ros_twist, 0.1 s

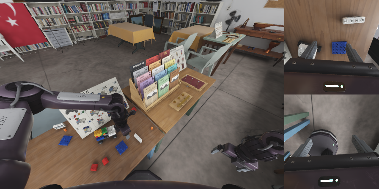R 237 -451 104, -1 0 -100, -63 -77 0, 110. L 391 115 101, 0 1 -100, -80 -60 0, 78. Base. Head 0 46. Camera 135 -2 717, 70 0 -72, 0 -100 0

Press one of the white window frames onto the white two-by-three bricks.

right_twist: {linear: {x: 0.000, y: 0.000, z: 0.000}, angular: {x: 0.00, y: 0.00, z: 0.00}}
right_gripper: {position: 0.110}
left_twist: {linear: {x: -0.027, y: -0.206, z: -0.066}, angular: {x: -0.02, y: -0.03, z: 0.36}}
left_gripper: {position: 0.078}
cmd_vel: {linear: {x: 0.000, y: 0.000}, angular: {z: 0.00}}
head: {pan: 0.00, tilt: 0.00}
